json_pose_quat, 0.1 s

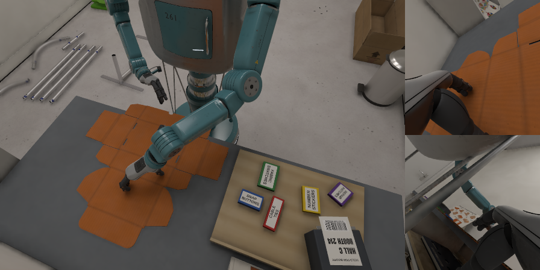R 253 -83 744, 51 62 -60, 38 46 80, 96, tips 15 -12 123, 21 106 124, 4 106 125. L 607 23 775, 2 -1 -100, -67 74 -2, 96, tips 15 13 123, 21 -106 124, 4 -104 125. Base. Camera 797 320 1499, -49 -20 -85, -34 94 -3
{"right": {"position": [0.253, -0.083, 0.744], "rotation": [0.152, 0.302, 0.842, 0.421], "gripper": 0.096, "thumb": [0.015, -0.012, 0.123], "index": [0.021, 0.106, 0.124], "middle": [0.004, 0.106, 0.125]}, "left": {"position": [0.607, 0.023, 0.775], "rotation": [0.008, -0.358, 0.934, -0.010], "gripper": 0.096, "thumb": [0.015, 0.013, 0.123], "index": [0.021, -0.106, 0.124], "middle": [0.004, -0.104, 0.125]}, "base": [0.000, 0.000, 0.000]}

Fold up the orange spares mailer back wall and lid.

{"right": {"position": [0.258, -0.065, 0.705], "rotation": [0.143, 0.275, 0.843, 0.440]}, "left": {"position": [0.605, 0.025, 0.766], "rotation": [0.000, -0.359, 0.933, 0.002], "thumb": [0.015, 0.012, 0.123], "middle": [0.004, -0.108, 0.126]}}
